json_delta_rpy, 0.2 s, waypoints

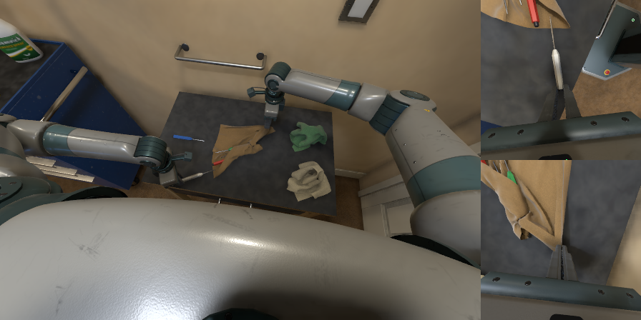R 603 -38 806, 1 0 -100, 100 -2 1, 2. L 297 288 776, 0 0 -100, -89 -47 0, 15. Base. Camera 115 11 1470, 41 6 -91, 15 -99 0

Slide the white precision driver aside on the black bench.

{"right": {"position": {"x": -0.1, "y": 0.0, "z": -0.2}}, "left": {"position": {"x": 11.4, "y": 24.7, "z": 1.0}, "rotation": {"roll": -0.1, "pitch": 0.1, "yaw": -7.0}, "grip": 0.08}, "base": {"forward": 0.1, "left": 0.0, "turn_left": 0.0}}
